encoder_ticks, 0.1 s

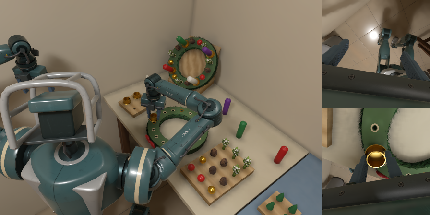R joints 112 38 -107 101 -74 85 -117, 459 -161 881, 0 -1 -100, -8 -100 1, 36. L joints -4 126 40 113 -43 102 -138, 302 286 1084, 0 0 -100, 0 -100 0, 110. Torso joints 251. Base. Camera -351 -334 1716, 72 12 -68, 19 -98 2
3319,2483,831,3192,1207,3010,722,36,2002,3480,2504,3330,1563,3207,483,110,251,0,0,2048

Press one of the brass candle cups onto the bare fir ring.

3316,2483,830,3193,1205,3008,722,28,2002,3481,2504,3330,1563,3206,483,110,251,0,0,2048
